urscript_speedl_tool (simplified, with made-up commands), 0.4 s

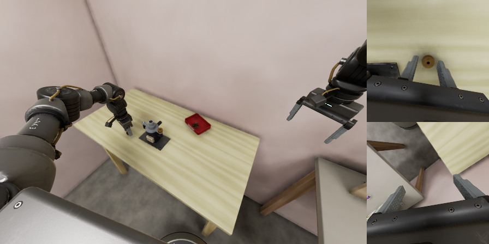R 422 343 318, 0 100 0, -54 0 84, 110. L -342 650 568, 0 100 0, -69 0 73, 44. Base. Camera 674, 0 71 71, 100 0 0

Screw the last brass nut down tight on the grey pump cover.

right: speedl(in_tool([0.000, 0.000, 0.000, 0.00, 0.00, 0.00]), a=5)
right: rq_move(0)
left: speedl(in_tool([0.000, -0.001, 0.009, 0.00, 0.00, 0.00]), a=5)
left: rq_move(215)
set_base([0.000, 0.000, 0.000])
